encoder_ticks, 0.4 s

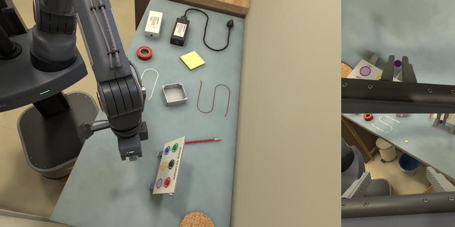R joints -6 8 1 112 35 61 80, 377 -58 202, 0 77 -64, 100 -1 -1, 110. L joints -8 36 -9 79 -16 56 80, 582 227 90, 18 -2 -98, -94 29 -18, 14. Torso joints 476. Camera 769 166 656, -38 33 -86, 50 86 11
1982,2138,2054,3326,2442,2741,2955,110,1953,2456,1944,2947,1863,2688,2963,14,476

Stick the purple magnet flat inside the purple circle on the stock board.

1982,2137,2054,3326,2443,2742,2955,110,1909,2612,1922,2741,1702,2754,2782,11,476
